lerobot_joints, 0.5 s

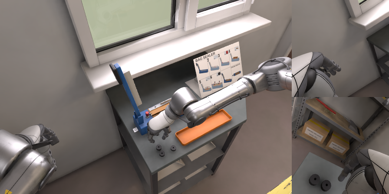R joints 49 40 -79 112 47 -45 12, 509 1 767, 0 0 -100, 26 97 0, 19, tips 15 26 134, 16 76 135, 7 47 80, -11 43 71. L joints 23 81 -33 130 51 -60 58, 562 367 971, -1 -9 -100, -100 6 0, 104, tips 9 10 133, 25 -112 135, 6 -113 135, -11 -113 131. Torso joints 731. Base. Camera 152 238 1506, 60 -32 -73, -52 -85 -5
{"right_j1.pos": 48.7, "right_j2.pos": 39.6, "right_j3.pos": -78.7, "right_j4.pos": 112.3, "right_j5.pos": 47.0, "right_j6.pos": -44.5, "right_j7.pos": 11.9, "right_grip.pos": 18, "right_thumb_x.pos": 14.6, "right_thumb_y.pos": 26.1, "right_thumb_z.pos": 134.0, "right_index_x.pos": 16.3, "right_index_y.pos": 75.8, "right_index_z.pos": 135.3, "right_middle_x.pos": 7.0, "right_middle_y.pos": 46.9, "right_middle_z.pos": 79.6, "right_ring_x.pos": -10.8, "right_ring_y.pos": 43.3, "right_ring_z.pos": 71.1, "left_j1.pos": 23.3, "left_j2.pos": 81.3, "left_j3.pos": -32.6, "left_j4.pos": 130.1, "left_j5.pos": 50.6, "left_j6.pos": -59.7, "left_j7.pos": 57.9, "left_grip.pos": 100, "left_thumb_x.pos": 8.8, "left_thumb_y.pos": 9.9, "left_thumb_z.pos": 133.1, "left_index_x.pos": 24.9, "left_index_y.pos": -112.4, "left_index_z.pos": 134.9, "left_middle_x.pos": 6.5, "left_middle_y.pos": -112.6, "left_middle_z.pos": 135.3, "left_ring_x.pos": -11.4, "left_ring_y.pos": -113.2, "left_ring_z.pos": 131.3, "t1.pos": 731.3, "forward.pos": 0.0, "left.pos": 0.0, "turn_left.pos": 0.0}

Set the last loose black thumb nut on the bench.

{"right_j1.pos": 52.8, "right_j2.pos": 47.5, "right_j3.pos": -73.6, "right_j4.pos": 111.8, "right_j5.pos": 55.6, "right_j6.pos": -44.6, "right_j7.pos": 12.8, "right_grip.pos": 18, "right_thumb_x.pos": 14.4, "right_thumb_y.pos": 26.5, "right_thumb_z.pos": 134.2, "right_index_x.pos": 16.0, "right_index_y.pos": 75.7, "right_index_z.pos": 135.9, "right_middle_x.pos": 7.0, "right_middle_y.pos": 47.4, "right_middle_z.pos": 80.1, "right_ring_x.pos": -11.3, "right_ring_y.pos": 43.7, "right_ring_z.pos": 70.6, "left_j1.pos": 23.2, "left_j2.pos": 81.3, "left_j3.pos": -32.6, "left_j4.pos": 130.1, "left_j5.pos": 50.6, "left_j6.pos": -59.7, "left_j7.pos": 57.9, "left_grip.pos": 100, "left_thumb_x.pos": 8.8, "left_thumb_y.pos": 9.9, "left_thumb_z.pos": 133.1, "left_index_x.pos": 24.9, "left_index_y.pos": -112.5, "left_index_z.pos": 134.8, "left_middle_x.pos": 6.5, "left_middle_y.pos": -112.5, "left_middle_z.pos": 135.3, "left_ring_x.pos": -11.4, "left_ring_y.pos": -113.1, "left_ring_z.pos": 131.3, "t1.pos": 731.3, "forward.pos": -0.1, "left.pos": 0.1, "turn_left.pos": 0.0}
